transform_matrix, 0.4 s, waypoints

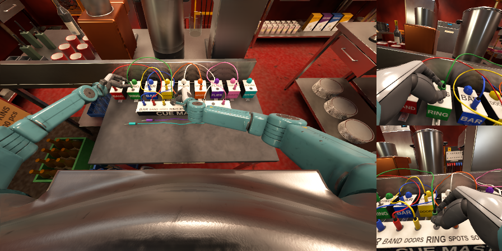R 526 73 96, 30 66 -69, 94 -32 11, 2, tips 15 34 124, 16 59 126, 7 44 65. L 612 325 116, 39 -68 -62, -89 -44 -7, 2, tips 15 -35 123, 16 -60 125, 7 -44 66. Base. Head 0 62. Camera 92 0 611, 47 0 -88, 0 -100 0
right matrix: 0.151 0.941 0.304 0.526 0.677 -0.323 0.662 0.073 0.721 0.106 -0.685 0.096; gripper: 0.002; thumb: 0.015 0.034 0.124; index: 0.016 0.059 0.126; middle: 0.007 0.044 0.065
left matrix: 0.225 -0.894 0.386 0.612 -0.583 -0.441 -0.682 0.325 0.781 -0.072 -0.621 0.116; gripper: 0.002; thumb: 0.015 -0.035 0.123; index: 0.016 -0.060 0.125; middle: 0.007 -0.044 0.066
base: 0.000 0.000 0.000
head: -0.001 1.084

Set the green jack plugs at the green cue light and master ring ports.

right matrix: 0.163 0.941 0.295 0.525 0.674 -0.325 0.663 0.072 0.720 0.091 -0.688 0.091; gripper: 0.000; thumb: 0.017 0.044 0.121; index: 0.018 0.048 0.122; middle: 0.007 0.044 0.064
left matrix: 0.230 -0.898 0.375 0.612 -0.592 -0.434 -0.679 0.325 0.773 -0.066 -0.631 0.112; gripper: 0.000; thumb: 0.015 -0.038 0.122; index: 0.017 -0.054 0.124; middle: 0.007 -0.044 0.065
head: -0.001 1.081
